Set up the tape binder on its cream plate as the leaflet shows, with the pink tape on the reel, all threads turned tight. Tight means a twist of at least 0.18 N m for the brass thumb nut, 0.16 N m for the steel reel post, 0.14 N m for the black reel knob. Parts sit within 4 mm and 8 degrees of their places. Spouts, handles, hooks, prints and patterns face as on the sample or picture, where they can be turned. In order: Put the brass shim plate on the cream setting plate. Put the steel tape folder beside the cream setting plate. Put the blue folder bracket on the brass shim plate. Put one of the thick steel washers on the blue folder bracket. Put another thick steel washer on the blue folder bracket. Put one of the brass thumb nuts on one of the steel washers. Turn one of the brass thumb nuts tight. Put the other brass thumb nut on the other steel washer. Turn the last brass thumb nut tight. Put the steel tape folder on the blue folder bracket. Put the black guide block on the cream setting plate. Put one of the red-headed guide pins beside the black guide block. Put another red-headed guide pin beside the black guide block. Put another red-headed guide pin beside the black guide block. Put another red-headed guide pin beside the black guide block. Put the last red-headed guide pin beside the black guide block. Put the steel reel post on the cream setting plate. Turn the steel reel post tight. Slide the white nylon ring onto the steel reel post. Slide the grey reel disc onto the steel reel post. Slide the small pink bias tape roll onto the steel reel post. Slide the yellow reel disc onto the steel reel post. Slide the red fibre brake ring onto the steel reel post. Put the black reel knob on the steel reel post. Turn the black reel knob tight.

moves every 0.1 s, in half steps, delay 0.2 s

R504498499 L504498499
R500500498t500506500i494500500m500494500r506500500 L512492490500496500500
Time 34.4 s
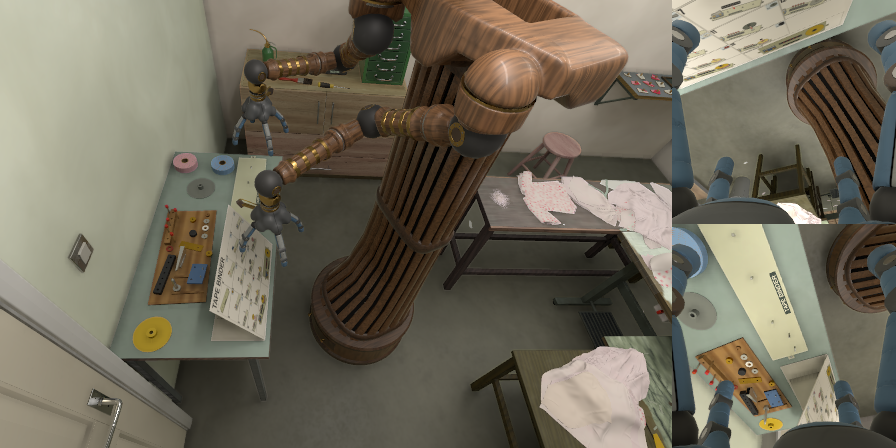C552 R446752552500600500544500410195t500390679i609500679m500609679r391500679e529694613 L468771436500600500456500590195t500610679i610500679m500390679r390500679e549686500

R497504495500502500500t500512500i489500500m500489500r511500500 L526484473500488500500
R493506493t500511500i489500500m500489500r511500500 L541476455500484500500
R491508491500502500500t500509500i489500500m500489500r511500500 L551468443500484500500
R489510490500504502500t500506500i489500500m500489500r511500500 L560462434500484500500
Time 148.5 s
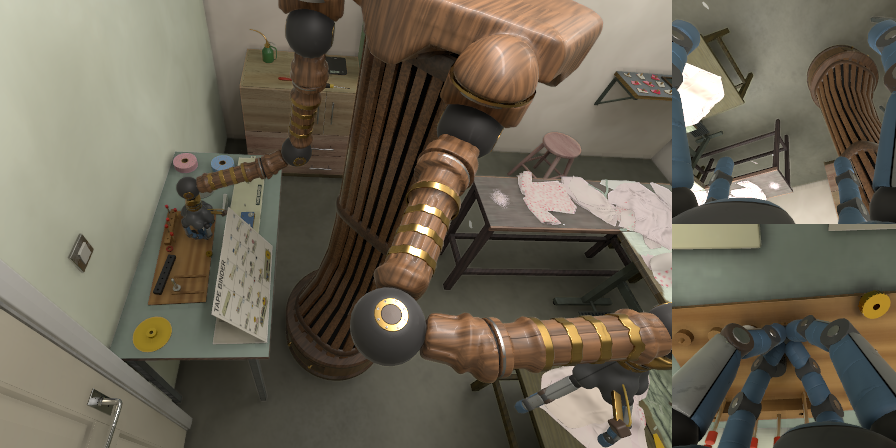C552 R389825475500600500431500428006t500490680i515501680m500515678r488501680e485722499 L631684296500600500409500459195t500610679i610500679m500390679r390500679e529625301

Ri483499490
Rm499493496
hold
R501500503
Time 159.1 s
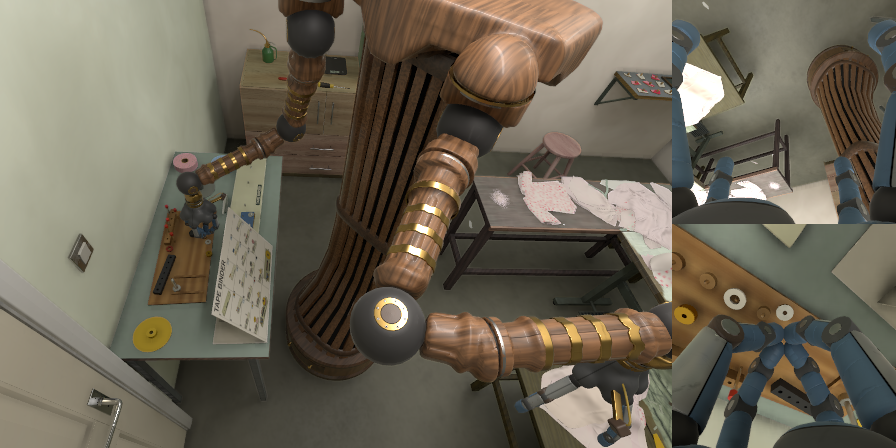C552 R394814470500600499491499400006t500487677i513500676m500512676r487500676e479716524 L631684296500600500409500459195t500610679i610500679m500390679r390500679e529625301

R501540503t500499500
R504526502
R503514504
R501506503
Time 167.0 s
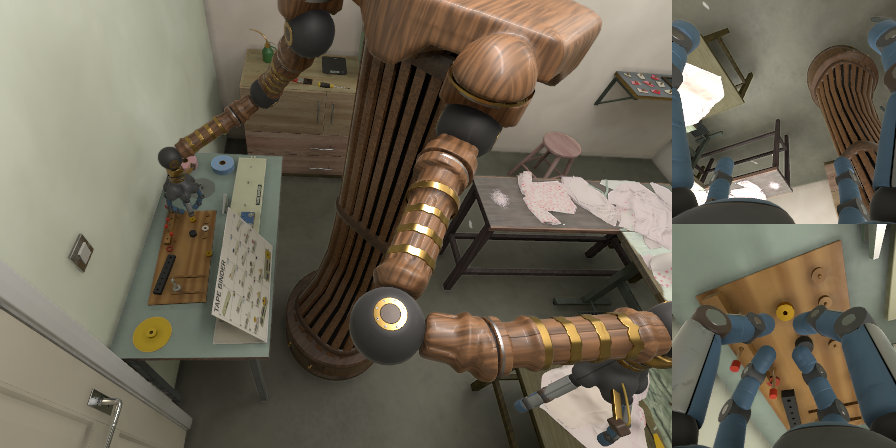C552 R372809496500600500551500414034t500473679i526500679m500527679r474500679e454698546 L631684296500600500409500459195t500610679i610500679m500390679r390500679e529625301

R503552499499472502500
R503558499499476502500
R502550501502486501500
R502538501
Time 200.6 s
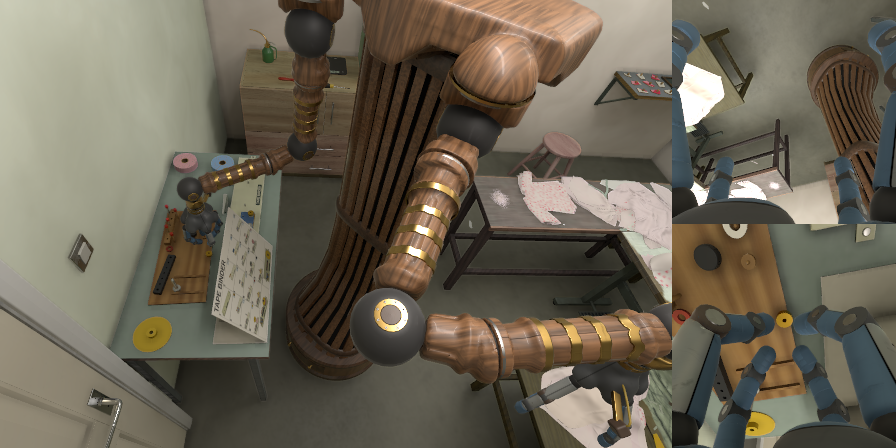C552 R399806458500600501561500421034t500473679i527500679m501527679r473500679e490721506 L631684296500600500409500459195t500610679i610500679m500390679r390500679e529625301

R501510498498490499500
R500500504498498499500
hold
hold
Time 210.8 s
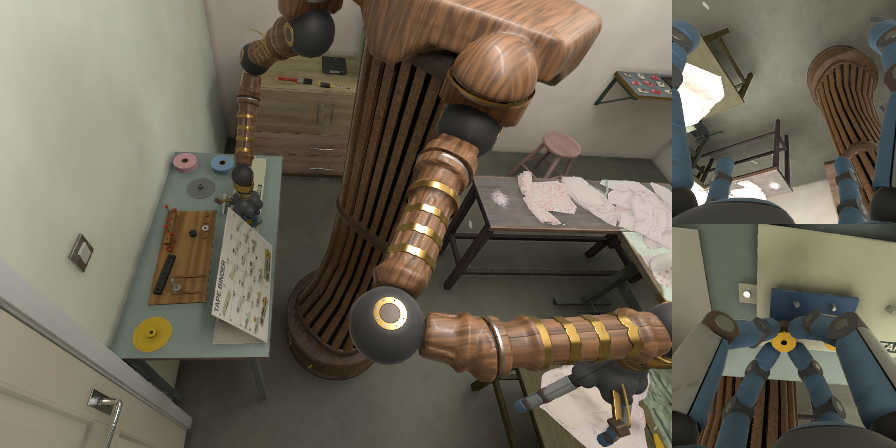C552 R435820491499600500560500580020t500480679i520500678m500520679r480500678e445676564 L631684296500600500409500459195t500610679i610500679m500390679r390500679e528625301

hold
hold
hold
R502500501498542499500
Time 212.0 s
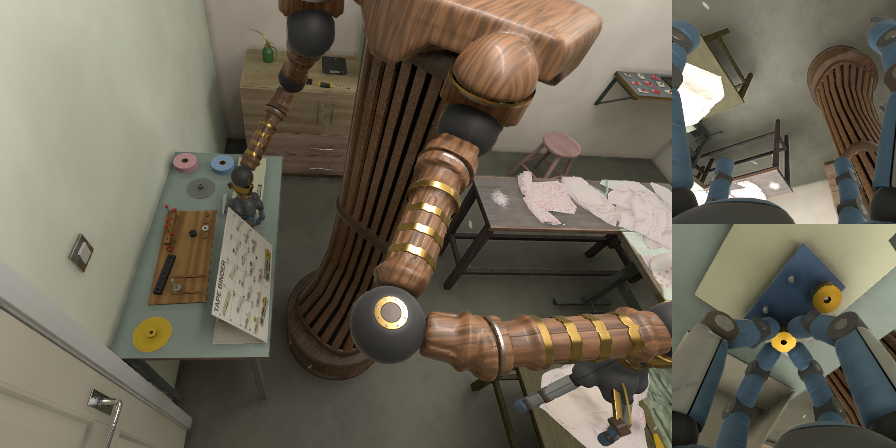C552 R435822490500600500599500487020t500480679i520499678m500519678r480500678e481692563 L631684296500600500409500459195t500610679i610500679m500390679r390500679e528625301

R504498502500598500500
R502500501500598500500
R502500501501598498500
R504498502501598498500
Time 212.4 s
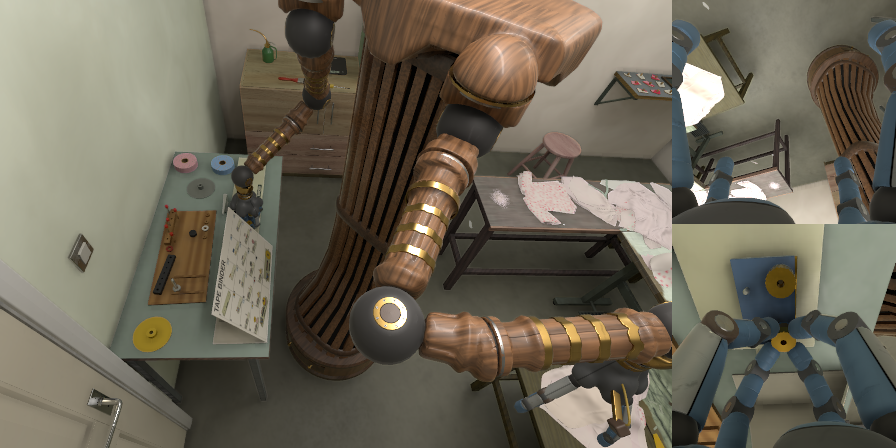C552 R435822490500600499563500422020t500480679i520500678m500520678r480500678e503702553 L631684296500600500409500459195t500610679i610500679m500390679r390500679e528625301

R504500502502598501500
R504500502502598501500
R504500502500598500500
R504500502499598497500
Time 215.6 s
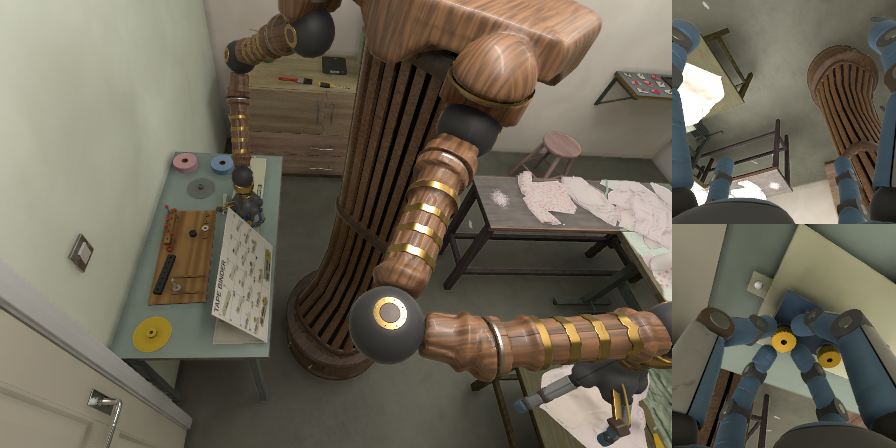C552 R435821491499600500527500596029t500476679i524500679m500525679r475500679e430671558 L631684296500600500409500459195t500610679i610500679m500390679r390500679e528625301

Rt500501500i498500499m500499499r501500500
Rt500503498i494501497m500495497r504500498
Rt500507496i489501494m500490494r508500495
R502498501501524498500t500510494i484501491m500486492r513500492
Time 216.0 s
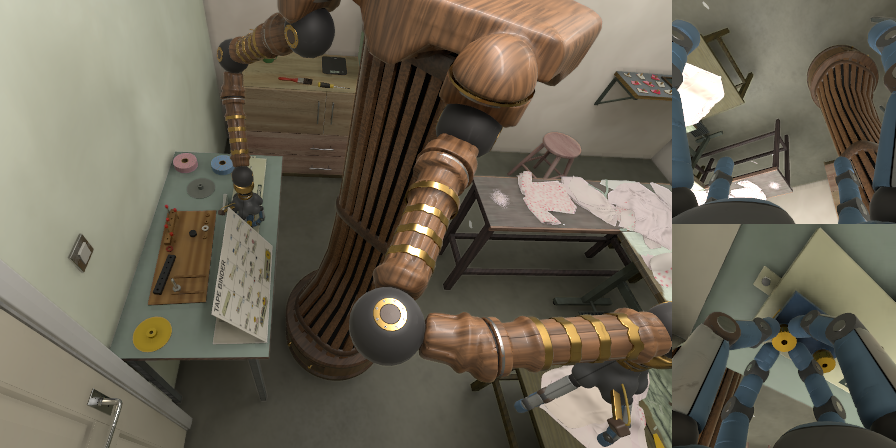C552 R435822490499600500511500599021t500480679i521499680m500521679r479500679e428670556 L631684296500600500409500459195t500610679i610500679m500390679r390500679e529625301

R502498501500568500500m500487493r512500494e577532539
R504498502500598500500t500506497i490501495m500492496r507500497
R504496502500606500500t500506496i489500494m500490495r508500496e634554540
R504498502499608502500t500508496i488501494m500489495r510500495
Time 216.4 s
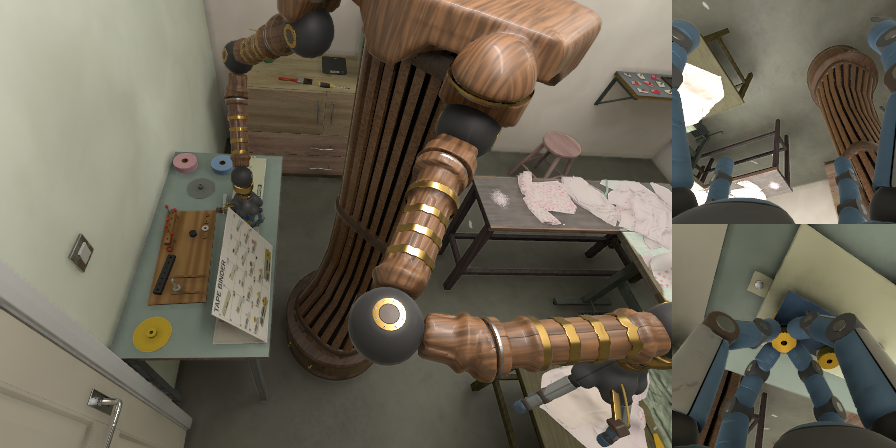C552 R435822490500600500535500594019t500481678i519500678m500520678r481500677e435674560 L630684296500600500409500459195t500610679i610500679m500390679r390500679e529625301

R504498502499608502500t500509495i486501493m500488494r511500494
R502498501502608501500t500510495i486501492
R503498499502608501500
R503498499500606500500
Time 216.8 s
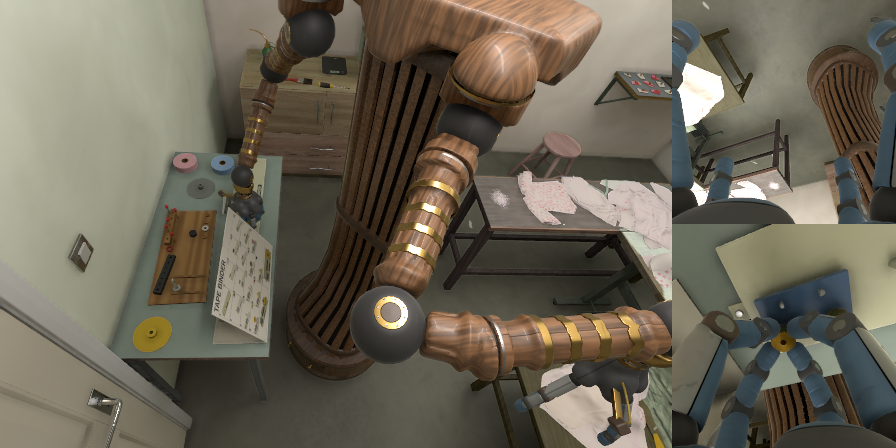C552 R435822491500600499592500538019t500480678i519499679m500519678r480499678e465685566 L631684297500600500409500459195t500610679i610500679m500390679r390500679e529625301

R502498501500604500500e615550456
R502498501502602501500
R502498501502602501500
R502498501502602501500
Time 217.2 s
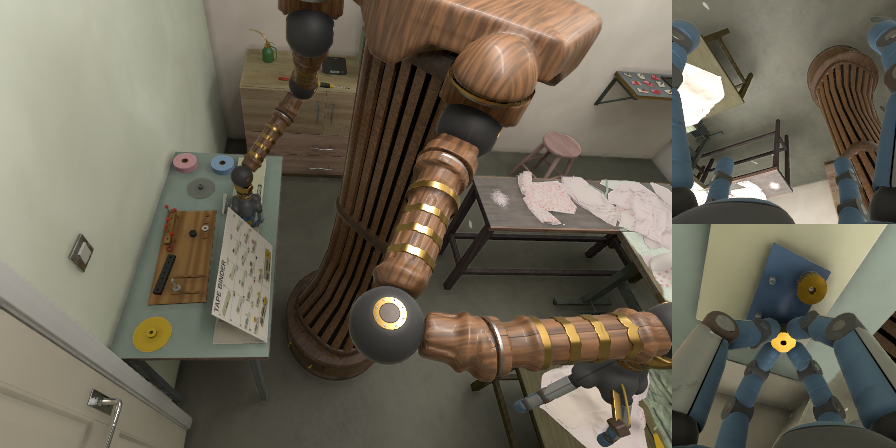C552 R435822491500600499595499468019t500481678i519499678m499519678r480500678e491697560 L631684296500600500409500459195t500610679i610500679m500390679r390500679e528625301

R502498501500604500500
R502498501500606500500
R502498501500606500500
R502498501501606498500
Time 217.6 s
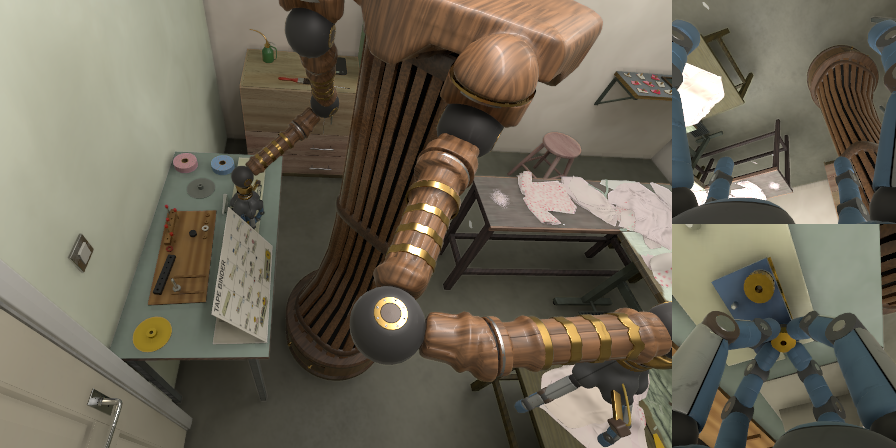C552 R435822491500600499535500406019t500481678i518499678m499519678r480500678e511705546 L631684296500600500409500459195t500610679i610500679m500390679r390500679e528625301

R502498501501606498500
R502498501502606501500t500506497i492500496m501493496r507499496
R502498501500606500500t500501499i499500499m500499499r501500499
R502498501500572500500t500499500i501500500m500501500r499500500
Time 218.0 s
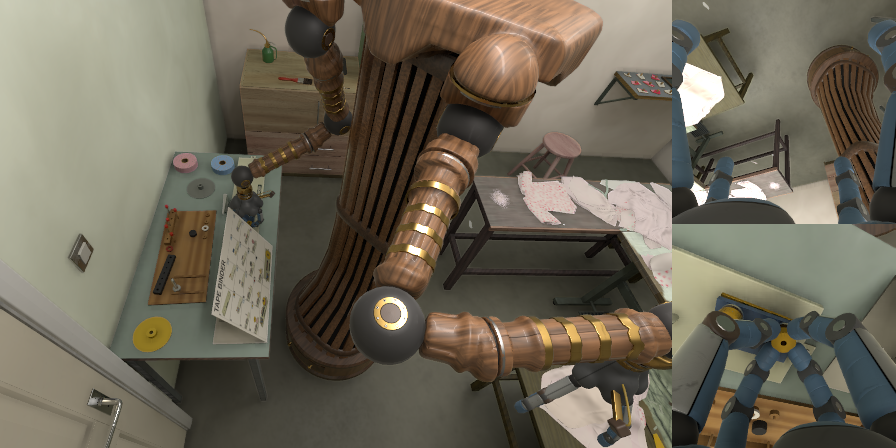C552 R435822491500600500455500411019t500481678i518500678m499519678r480500678e523711529 L631684296500600500409500459195t500610679i610500679m500390679r390500679e528625301

R502498501501488498500t500498500i501500500m500501500r499500500
R501498503501420498500t500498500i502500500m500501500r498500500
R500500504500396500500t500497500i503500500m500502500
R500502504500392500500t500495500i506500500m501505500r495501500
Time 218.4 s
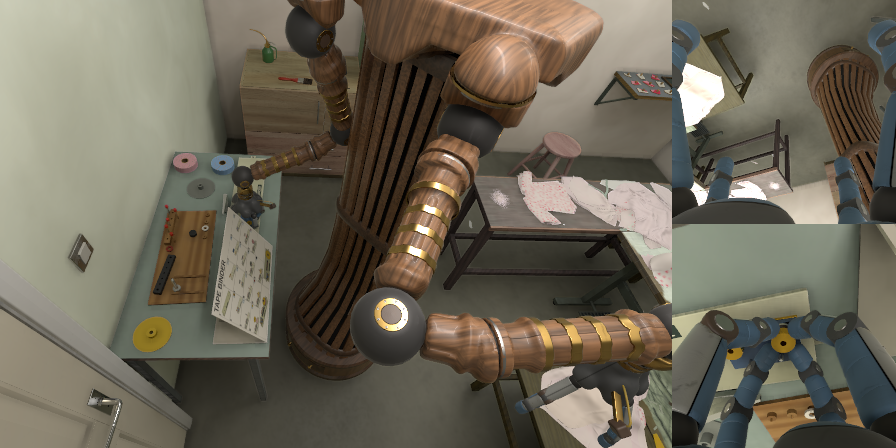C552 R436822490500600500418500443022t500480678i520500678m499521679r478500678e527712521 L631684296500600500409500459195t500610679i610500679m500390679r390500679e528625301

R499500502498392499500t500495500i506500500m501506500r494501500
R499500502498394499500m501504500r495500500
R499500502499394502500r499500500
R501500503499394502500
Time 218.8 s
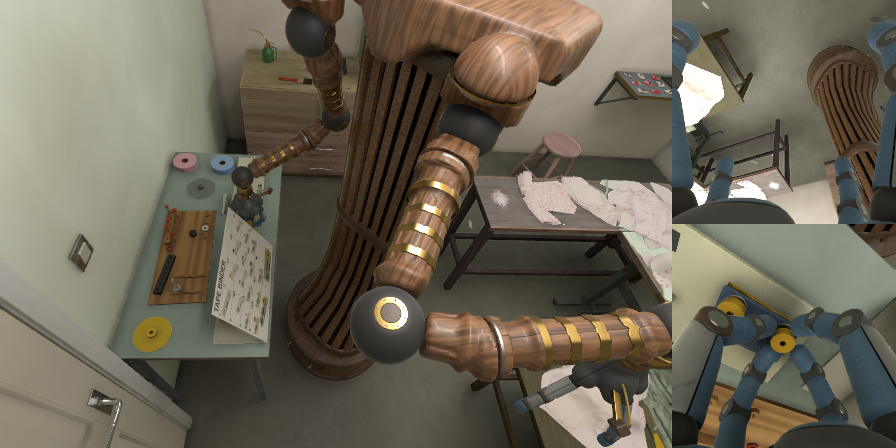C552 R436822491500600500493500400031t500475678i524500678m500525678r474500678e518708537 L631684296500600500409500459195t500610679i610500679m500390679r390500679e528625301

R501498503500394500500
R500498504498394499500
R501500503498394499500
R501500503500394500500
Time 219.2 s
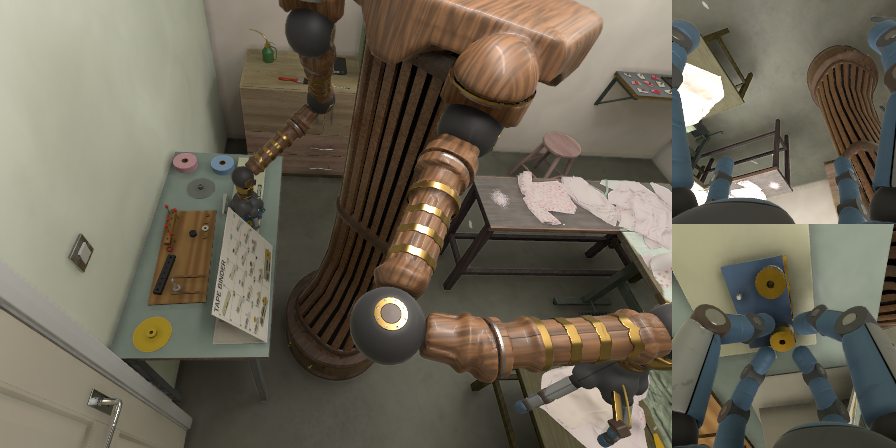C552 R436822490500600501569501427035t500473678i527500678m500527679r472500678e502702553 L631684296500600500409500459195t500610679i610500679m500390679r390500679e528625301

R501500503500394500500
R501500503498394499500
R502500501498394499500e377448516
R501498503498396499500
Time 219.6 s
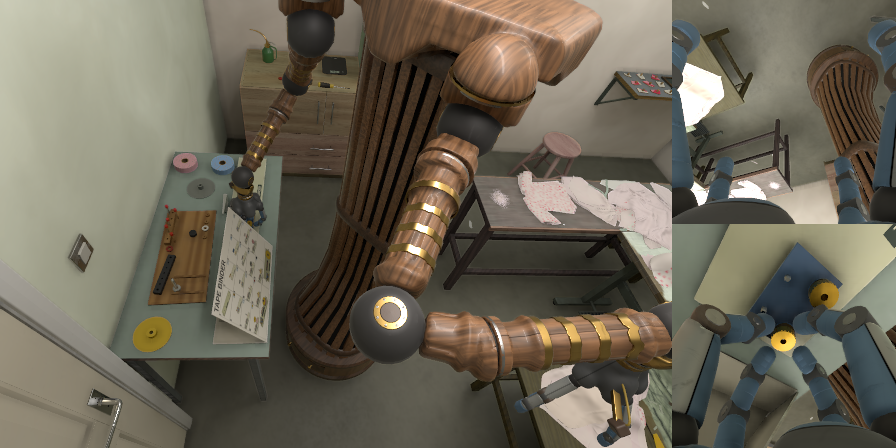C552 R435822491500600501600500501035t500473678i527500678m500527679r472500678e478691564 L631684296500600500409500459195t500610679i610500679m500390679r390500679e528625301

R501498503498396499500
R501498503498394499500t500504500i497500500m500496500r503500500e369446472
R502500501500394500500i496500500r509500500
R502498501500412500500t500504500m500495500
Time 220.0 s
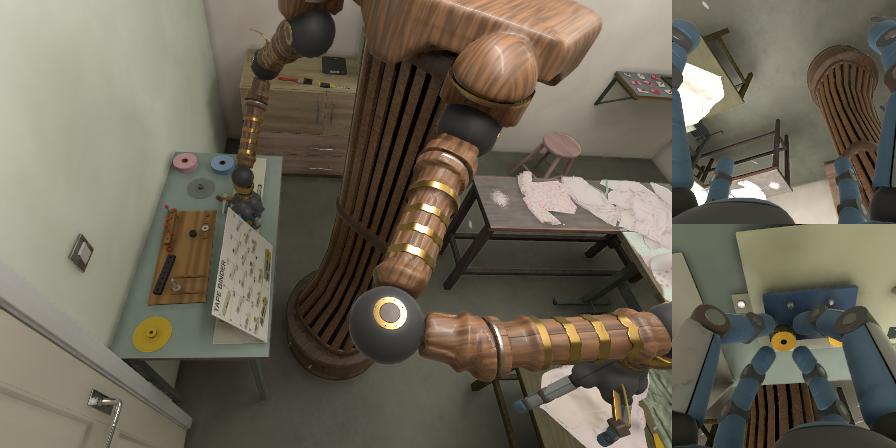C552 R435822491499600500567500574035t500473678i527500678m500527679r472500678e450679565 L631684296500600500409500459195t500610679i610500679m500390679r390500679e528625301

R502498501501454498500t500504500i496500500m500495500r504500500e443478470
Rt500504500i496500500m500495500r503500500
Rt500504500i496500500m500496500r499500500
Rt500500499i498500499m500497499r503500499
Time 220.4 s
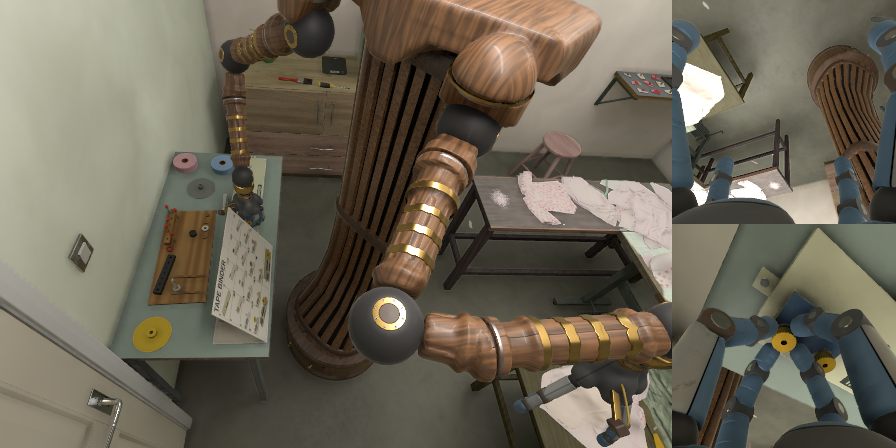C552 R435822490500600500511500599025t500478678i523500679m500523679r479500679e429671557 L630684296500600500409500459195t500610679i610500679m500390679r390500679e528625301

Rt500503497i494500496m500493495r508500496
R502500501500502500500t500505496i491501494m500490494r511500494
R502500501500536500500t500506497i492501495m499492495r509500495
R502498501500580500500r508500496
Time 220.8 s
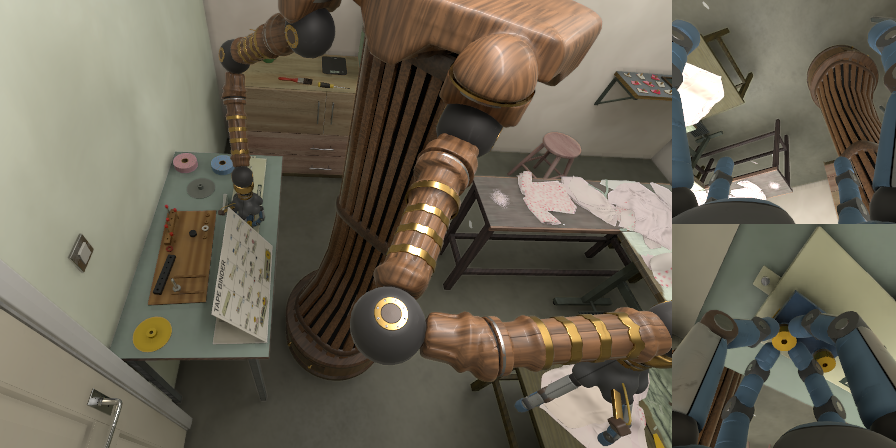C552 R435822491500600500512500599021t500479678i521499678m500520679r480500678e429671557 L631684297500600500409500459195t500610679i610500679m500390679r390500679e529625301

R502498501499604502500i492501496m499492496e627550546
R503498504499608502500t500506497i490501495m499490495r510499495
R503498504500606500500t500507496i489501494m499489494r511499494e636556517
R502498501500606500500t500508496i488501494m499489494r512500493
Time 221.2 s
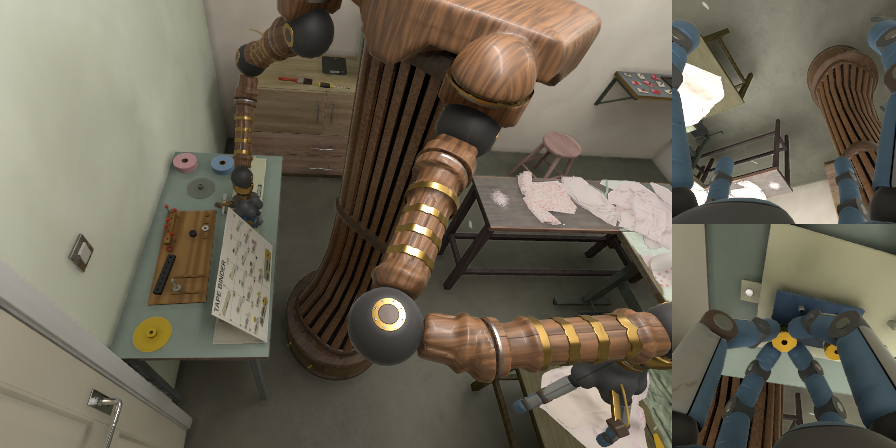C552 R435822490500600500559500581019t500480677i520499677m500519678r481500678e446678564 L630684296500600500409500459195t500610679i610500679m500390679r390500679e529625301

R502498501502604501500
R502498501502602501500
R502498501502602501500i489501494
R504498502502600501500
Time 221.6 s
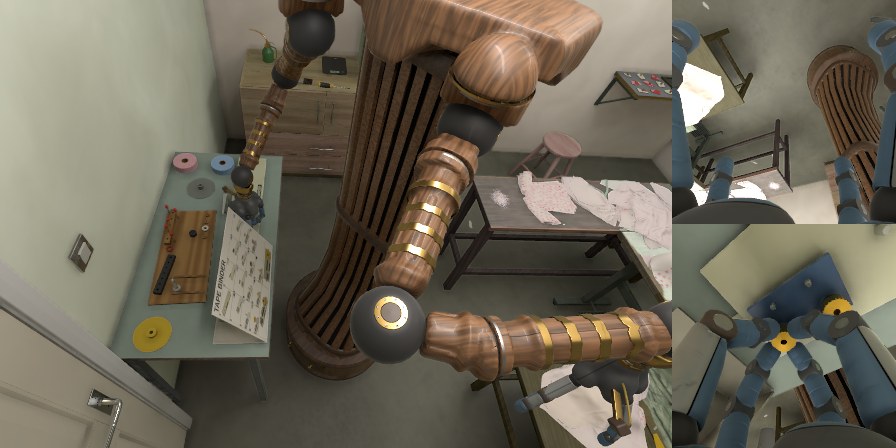C552 R435822490501600499599499512019t500480678i520499677m500519678r481500678e475690565 L631684296500600500409500459195t500610679i610500679m500390679r390500679e528625301

R504498502502600501500e602546445
R504498502502600501500
R504498502500602500500
R504498502500604500500r513499494
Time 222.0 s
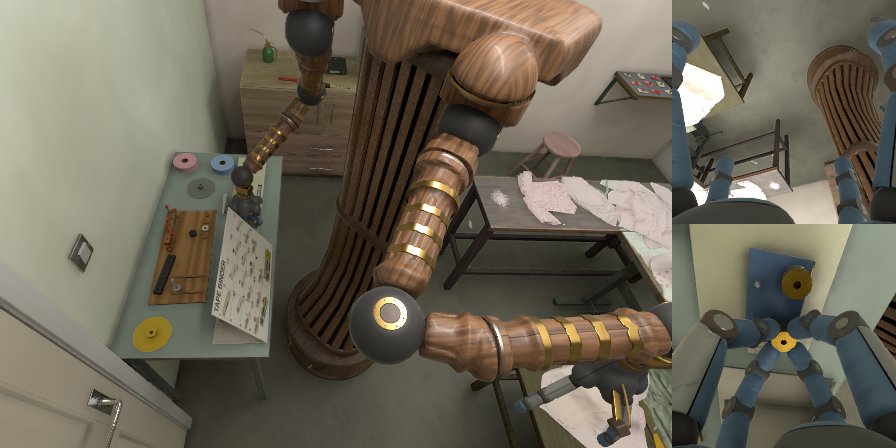C552 R435822490500600500579500439019t500480678i519499677m500519678r481500678e499700555 L631684296500600500409500459195t500610679i610500679m500390679r390500679e528625301

R504498502501606498500
R504498502501606498500
R504498502503606499500
R504498502502606501500
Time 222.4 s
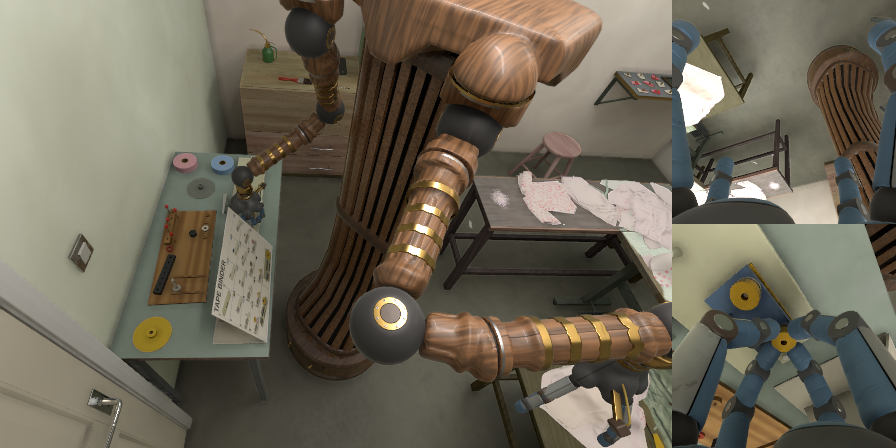C552 R435822490500600499510499401019t500481677i519499677m500519678r481500678e516707540 L631684296500600500409500459195t500610679i610500679m500390679r390500679e528625301

R504498502500606500500t500504498i495500497m500494497r507499496
R504498502500606500500t500499500i500499500m500499500r500499500
R502498501501556498500i501500500m500501500r499500500
R503500499501468498500t500498500i501500500m500501500r498500500
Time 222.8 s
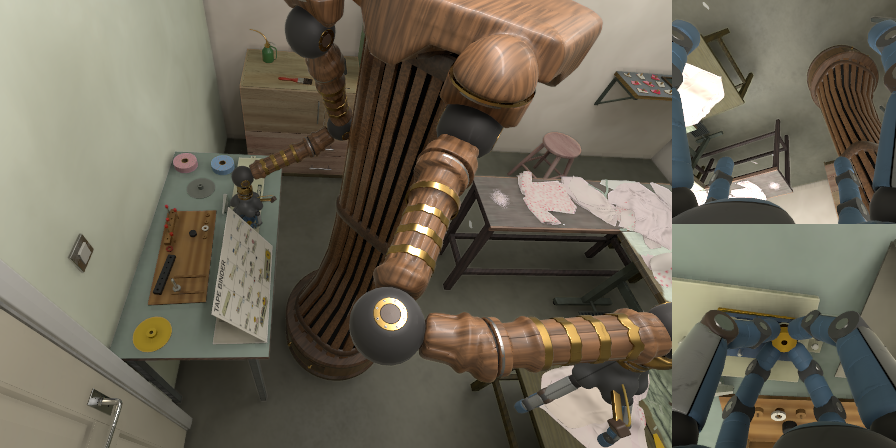C552 R435822491499600500434499425019t500481677i520500677m500519678r481500678e526712524 L631684296500600500409500459195t500610679i610500679m500390679r390500679e528625301

R502500501500410500500t500498500i502500500m500502499r498500500
R501500503498394499500t500497500i503500500m500502499r498500499
R501500503498392499500t500497500m500503499r498500499
R499500502500392500500
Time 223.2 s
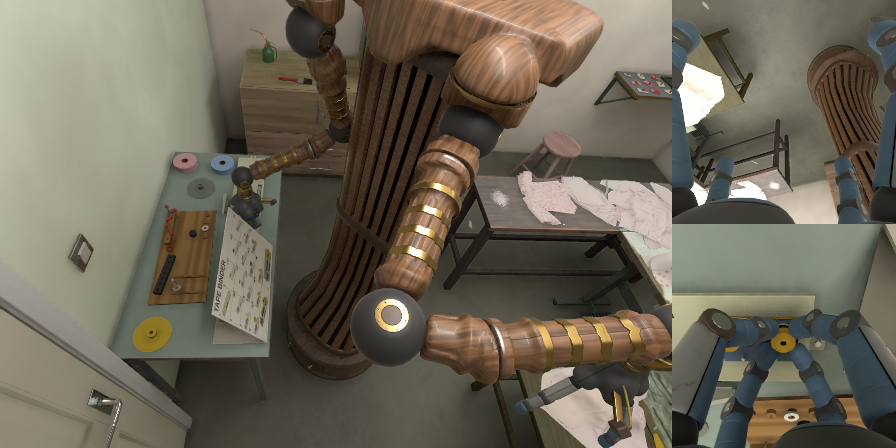C552 R436822490500600501439500421024t500478678i521499677m500522678r477499679e525712525 L631684296500600500409500459195t500610679i610500679m500390679r390500679e528625301

R501500503500394500500i502500500r497500500
R502500501498394499500t500498501i502500501m500502501
R499500502497394501500t500498501i503500501m500502501
R501500503499394502500t500498501
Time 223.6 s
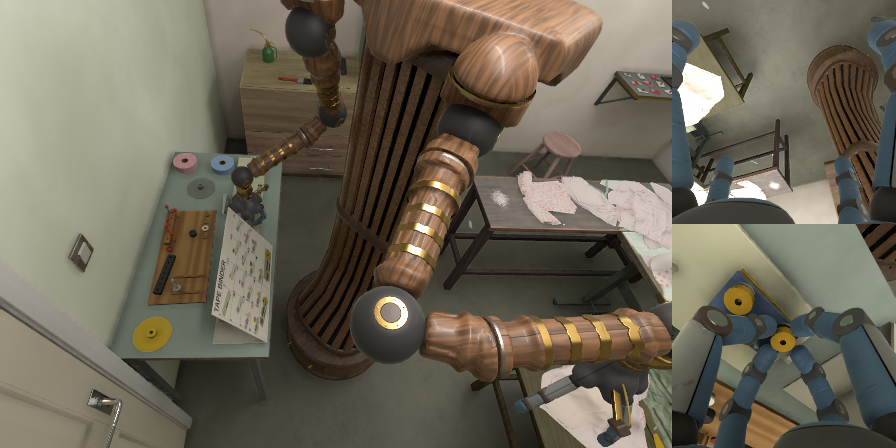C552 R436822491500600501518501402029t500476678i524499677m500524677r475500678e515707541 L631684296500600500409500459195t500610679i610500679m500390679r390500679e528625301

R500500504500394500500m500502501r499500501
R501500503498394499500
R501500503498394499500t500499500
R501498503500394500500i501501500
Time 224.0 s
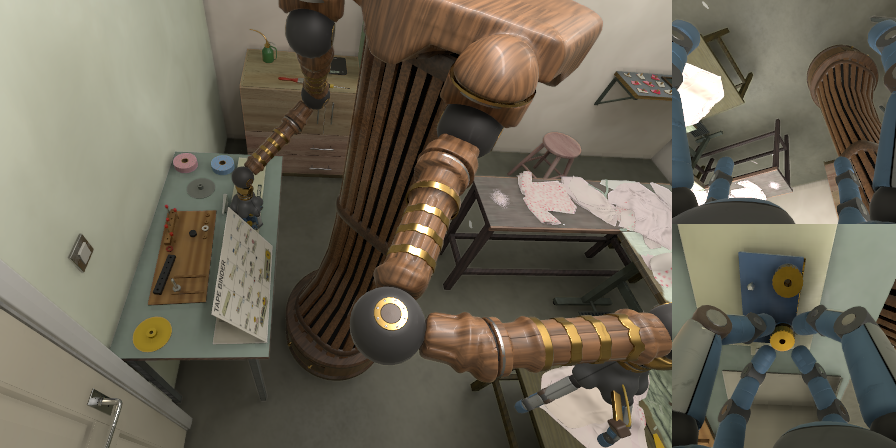C552 R436822490500600501584501446033t500474679i526499678m500526678r474500678e497699556 L631684296500600500409500459195t500610679i610500679m500390679r390500679e528625301

R501498503500394500500
R501500503498394499500e378448514
R499500502498396499500
R502498501498396499500
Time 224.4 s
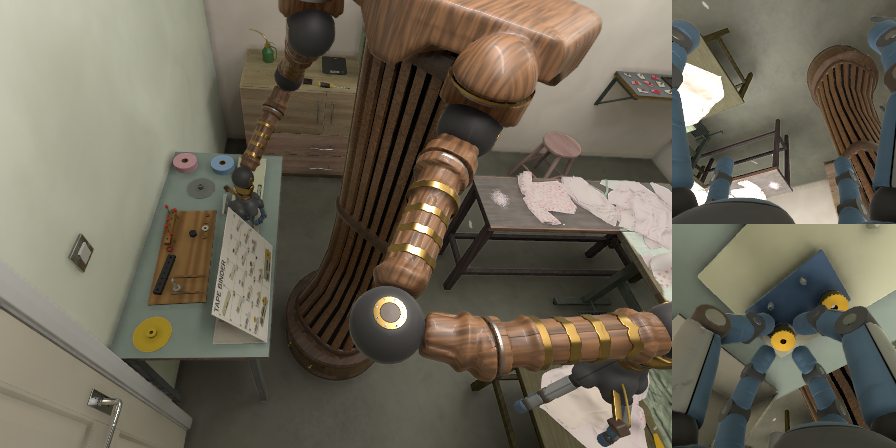C552 R436822491500600501597500526035t500473679i527500678m500527679r473500679e471689565 L631684296500600500409500459195t500610679i610500679m500390679r390500679e528625301

R502498501498394499500t500505500i496500500m500495500r506500500e369446472
R501498503500394500500
R501498503501420498500t500505500m500495500r506500499
R502498501499464497500t500505500i496500500m500494500r506500499
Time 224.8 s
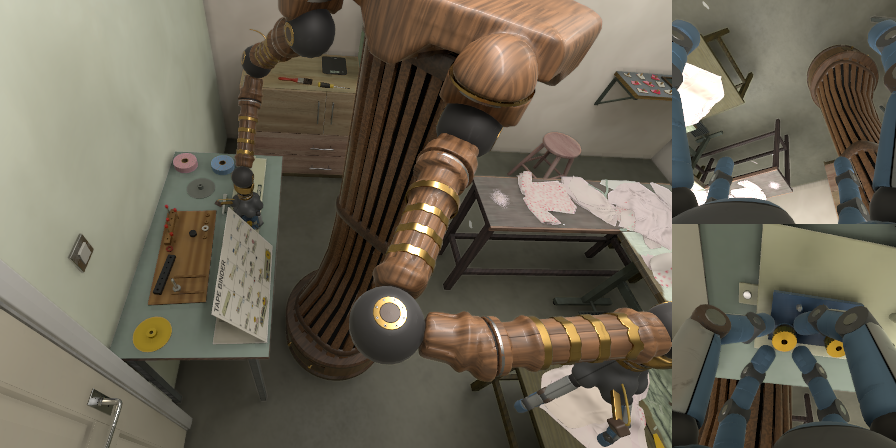C552 R435822490499600500547500588034t500474679i527500678m500527679r474500679e443677563 L631684296500600500409500459195t500610679i610500679m500390679r390500679e528625301

R501500503498492499500t500504500i496500500
Ri496500500r500501500
Rt500502499i498500499m500496498r503500498
R504500502500526500500t500505497i494500496m500491495r509501495e531516515
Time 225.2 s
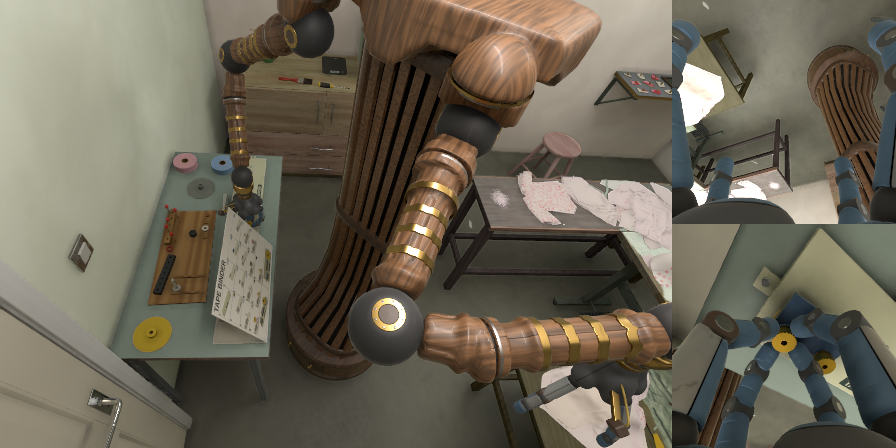C552 R435822490500600500511500599021t500480679i522500679m500521680r480500679e429671557 L630684296500600500409500459195t500610679i610500679m500390679r390500679e528625301

R502500501500568500500t500507496i492500495m500489494r512500494
R502498501500598500500t500508496i491500495m499489494e619550542
R502498501500608500500t500508496i490501495m498488494r511499495
R502498501500608500500t500509495i489501494m498487493r512499494
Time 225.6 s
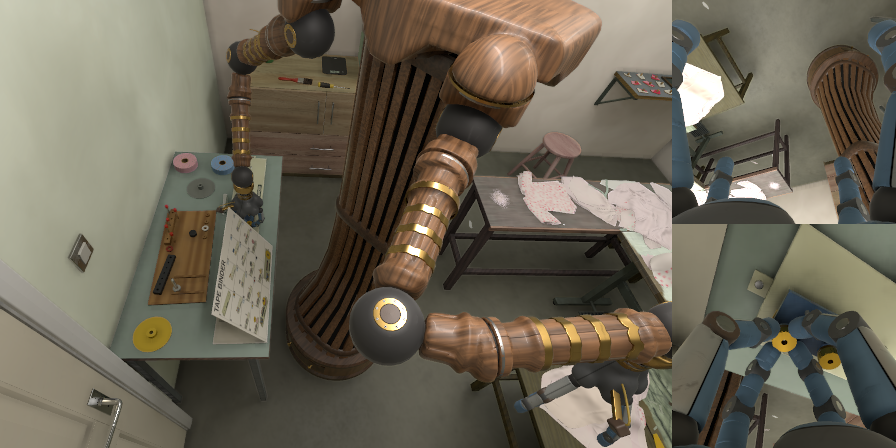C552 R435822491500600500535500594019t500480679i520500678m501519679r481500678e437675561 L631684296500600500409500459195t500610679i610500679m500390679r390500679e529625301

R502498501502606501500t500510495i488501494m498486492r513499493e634558503
R502498501502604501500
R502498501502604501500i489501494
R502498501502602501500t500510494
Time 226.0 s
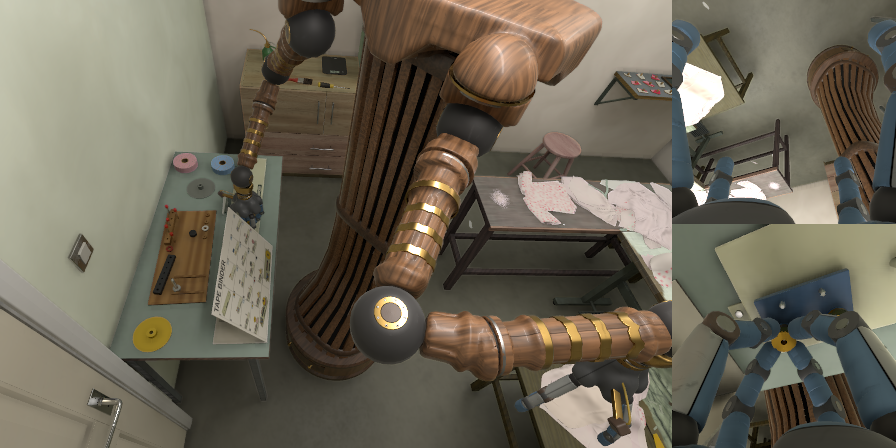C552 R435822490501600500593499538019t500481679i520500677m500519679r481500678e467687566 L631684297500600500409500459195t500610679i610500679m500390679r390500679e529625301

R504498502502600501500
R504498502502600501500
R502498501502600501500e597542438
R502498501500602500500
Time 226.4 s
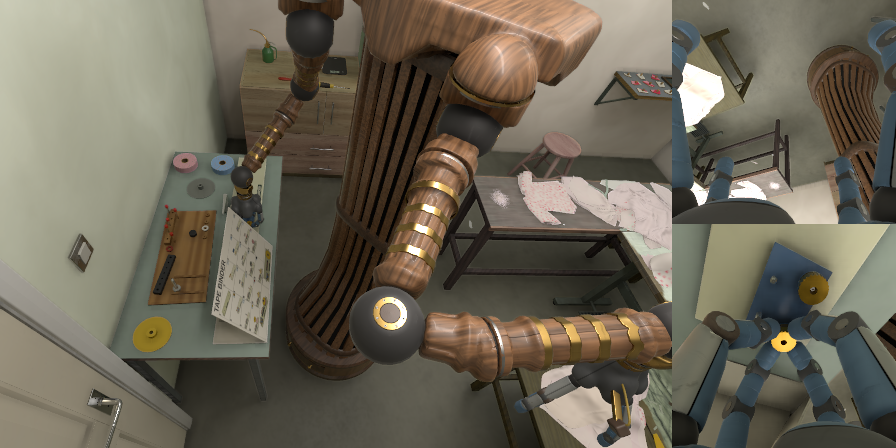C552 R435822490501600500592499460018t500481678i519500677m500519678r481499678e492697559 L631684296500600500409500459195t500610679i610500679m500390679r390500679e528625301

R504498502500604500500
R504498502502604501500
R502498501502606501500
R504498502501606498500
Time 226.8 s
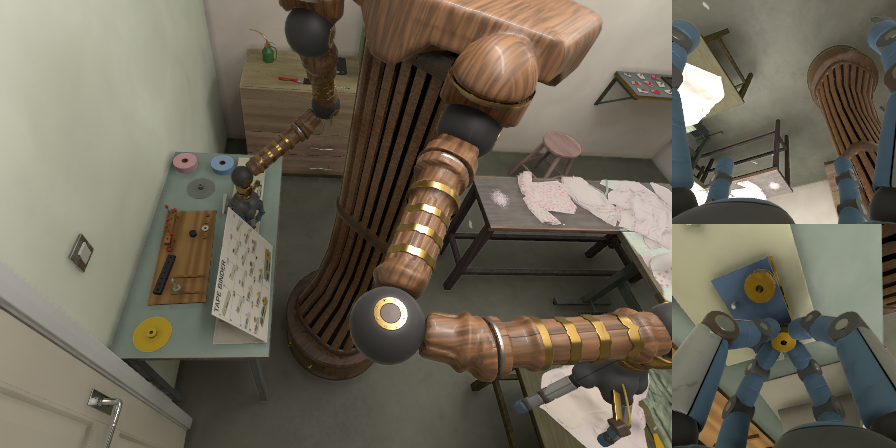C552 R435822490500600499536499407018t500481678i519500677m500519678r481499678e512706545 L631684296500600500409500459195t500610679i610500679m500390679r390500679e528625301

R504498502501606498500
R502498501500606500500t500506497i494500497m499491496r509499496
R502498501500606500500t500501499i499500499m500498499r502500499
R504498502500578500500t500499500i501500500m500501500r499500500
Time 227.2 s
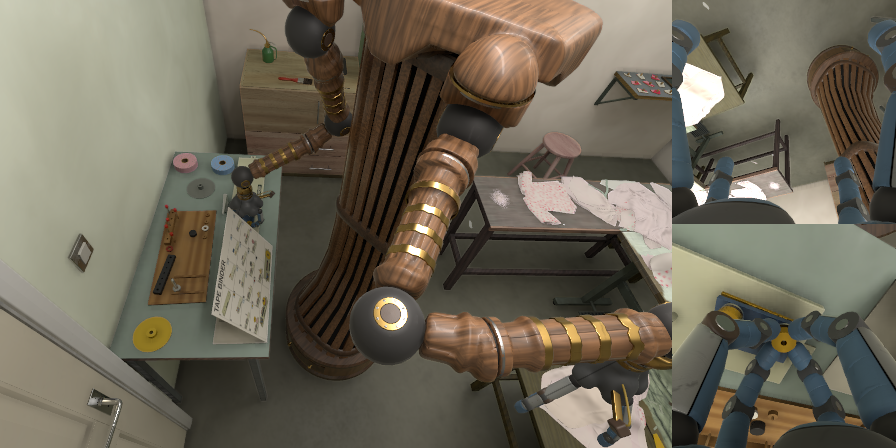C552 R435822491500600500456500410019t500481678i519500677m499519679r481500678e524711528 L631684296500600500409500459195t500610679i610500679m500390679r390500679e528625301

R502500501501496498500t500498500i501500500r499500500
R502500501501424498500t500498500i502500500m500501499r498499499
R501500503500396500500t500497500i503500500m500502499r498500499
R501500503498392499500t500495500i505500500m501506499r495501499
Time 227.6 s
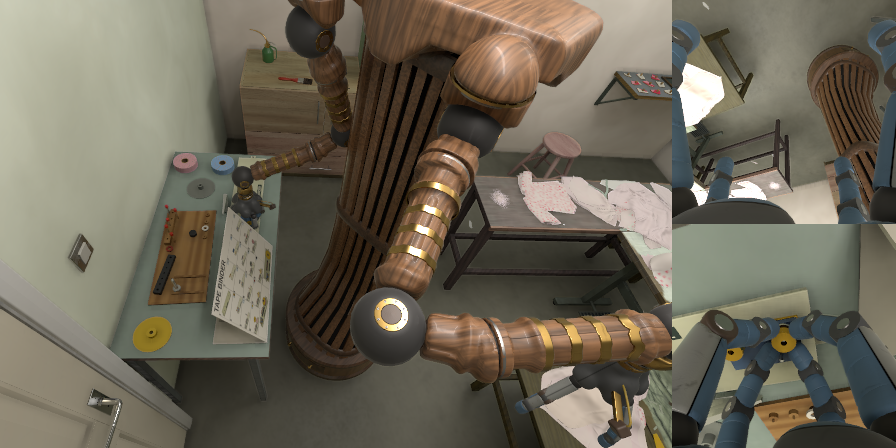C552 R435822490500600500421500438022t500479678i520500677m499521679r479500679e528713520 L631684296500600500409500459195t500610679i610500679m500390679r390500679e528625301

R501500503498392499500i504500501m501507500r495502500
R499500502500392500500i504500501m501505500
R499500502499394502500t500498500m500502500
R499500502497394501500r500500501
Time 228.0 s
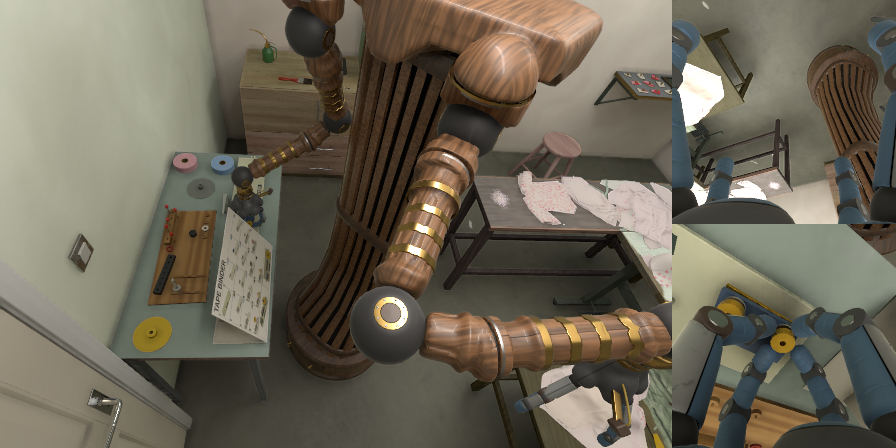C552 R436822490500600500491500400032t500475678i524500678m500526678r474500678e519709535 L631684296500600500409500459195t500610679i610500679m500390679r390500679e528625301

R501500503500394500500m500499500r501500500
R501500503500394500500t500500501
R501498503498394499500
R501498503498394499500
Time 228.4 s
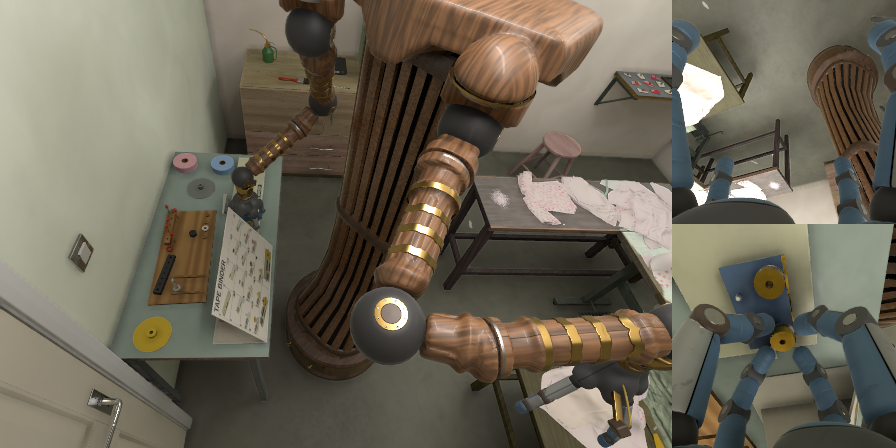C552 R436822490500600501567501426035t500473678i527500678m500528678r472500679e504703551 L631684296500600500409500459195t500610679i610500679m500390679r390500679e528625301

R499500502498394499500
R501500503498396499500
R501500503498396499500
R501498503497394501500e377448507
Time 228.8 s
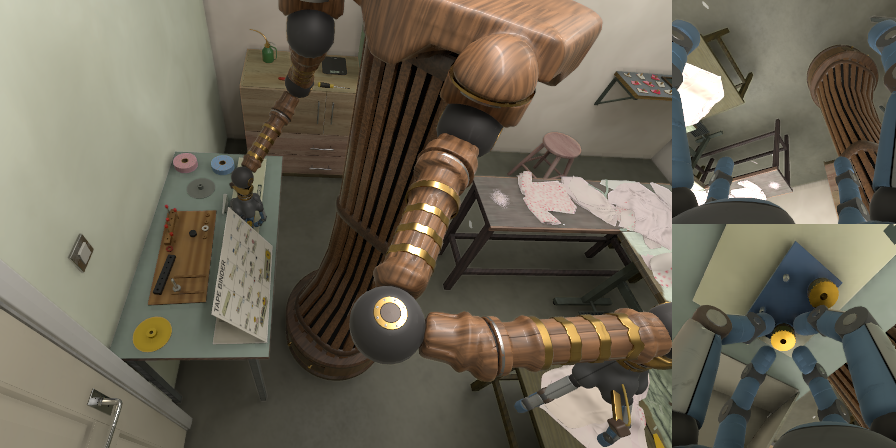C552 R435822490500600501600500499035t500473679i527500678m500527678r473500679e481693563 L631684296500600500409500459195t500610679i610500679m500390679r390500679e528625301

R501498503498394499500
R502498501500394500500t500505500i497500501m500497501r504500500
R502500501500394500500t500506500i496500501m500496501r505500500e373450463
R502500501498408499500t500506500i495500500m500495500r505500500
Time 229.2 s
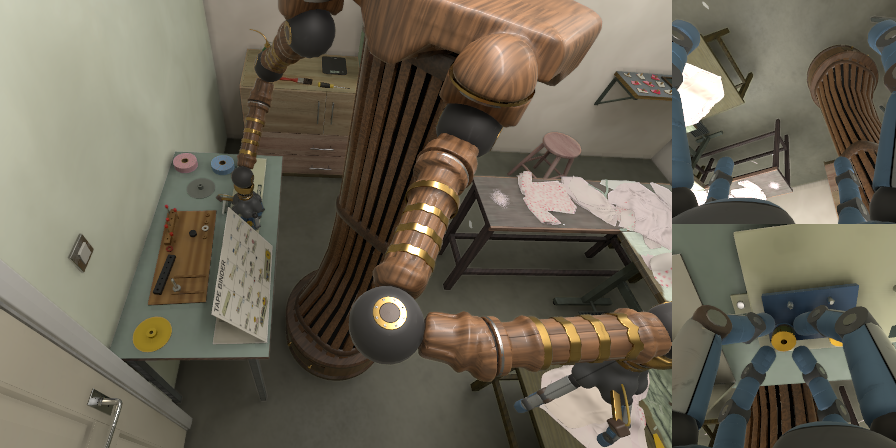C552 R435822491500600500569500573035t500473679i527500678m500527678r473500679e453681565 L631684296500600500409500459195t500610679i610500679m500390679r390500679e528625301

R501498503498450499500t500505500i494500500m500494500r505500500
Rt500502499i497500499m500497499r502500499
R503498504501500498500t500505497i493500497m500493497r506500497
Rt500508495i489500494m500489494r510500494
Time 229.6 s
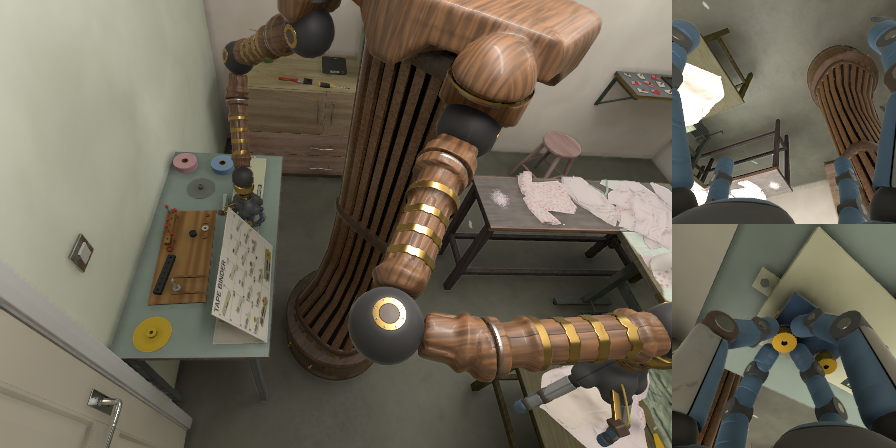C552 R435822490499600500512500599023t500479679i522500679m500522679r478500679e431672558 L630684296500600500409500459195t500610679i610500679m500390679r390500679e528625301

Rt500511494i486500492m500487493r513500493
R502498501500514500500
R502498501500554500500e566526530
R502498501499588502500r511499494
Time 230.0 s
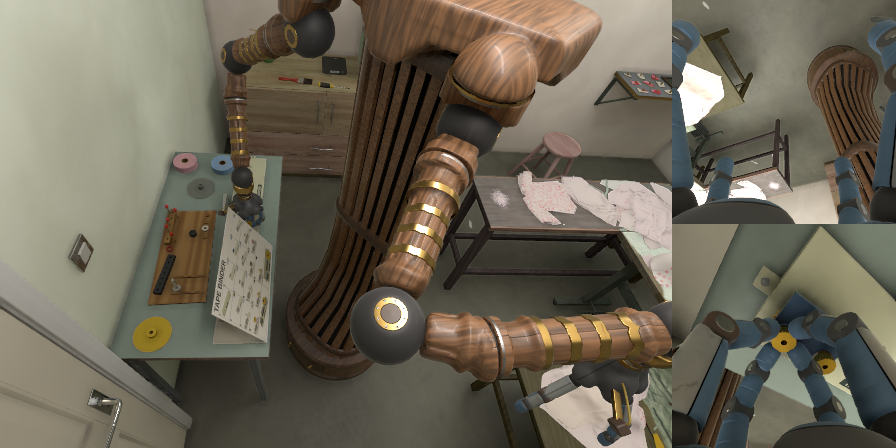C552 R435822491500600500511500599019t500480678i520500678m500519678r481500677e430672557 L631684296500600500409500459195t500610679i610500679m500390679r390500679e529625301

R504498502499600502500
R504498502500602500500e627554522
R502498501500602500500
R502498501502602501500
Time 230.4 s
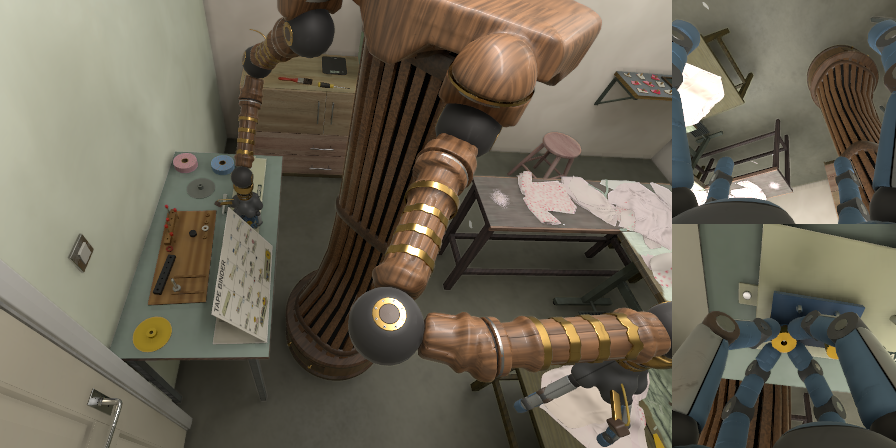C552 R435822491500600500563500578019t500481678i519500678m500519678r481500677e450680565 L631684296500600500409500459195t500610679i610500679m500390679r390500679e529625301

R502498501502602501500
R502498501502602501500
R504498502502602501500e617550457
R504498502502602501500
